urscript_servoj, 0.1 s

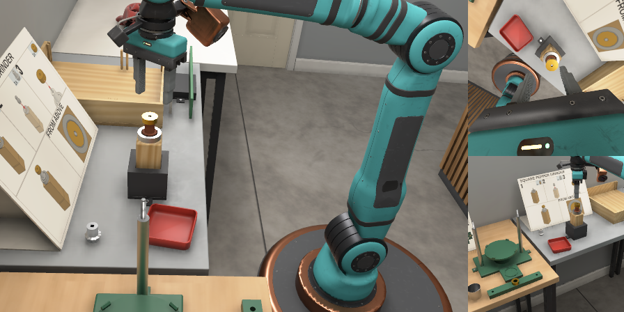R joints -3 -3 88 0 95 129, 619 28 253, 0 1 -100, 80 -59 0, 54. Camera 644 882 724, -19 -79 -58, -98 15 12
servoj([-0.0465, -0.0539, 1.5371, 0.0085, 1.6548, 2.2548])
rq_move(131)

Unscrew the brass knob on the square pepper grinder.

servoj([-0.0188, -0.0452, 1.5635, 0.0032, 1.6254, 2.5754])
